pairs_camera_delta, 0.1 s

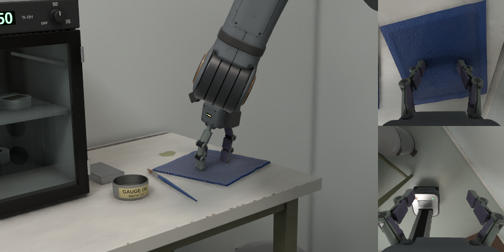R 669 -73 1573, 2 97 24, 100 1 -10, 106. L 56 79 1466, -13 91 38, 72 -18 67, 70. Camera 1213, -2 -97 -24

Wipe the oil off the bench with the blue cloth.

R: position x=+0 y=+0 z=+0 | L: position x=-2 y=+2 z=+1 rotation rx=-0.2 ry=+0.0 rz=+0.1 grip=-10
